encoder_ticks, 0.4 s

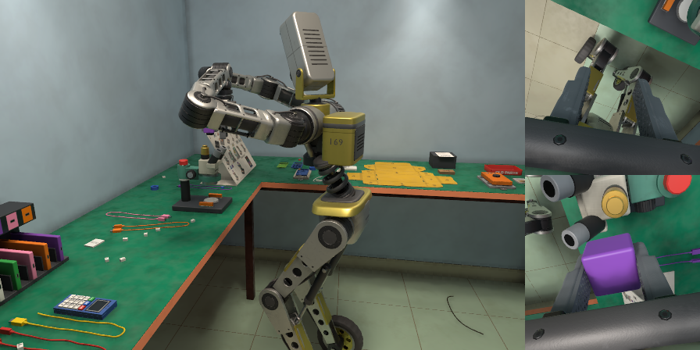R joints 111 0 -88 64 107 -100 139, 465 47 318, 2 0 -100, 96 28 2, 41. L joints 114 56 -77 125 121 -108 -79, 300 200 328, 0 0 -100, 44 -90 0, 44. Torso joints 358. Base. Camera -432 1324 540, 45 -86 -26, -89 -46 -1
3306,2048,1051,2772,3262,905,3632,41,3346,2684,1167,3470,3422,821,1154,44,358,0,0,2048

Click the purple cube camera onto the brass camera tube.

3281,2010,1042,2738,3238,928,3630,31,3345,2683,1167,3469,3422,821,1153,44,358,0,0,2048
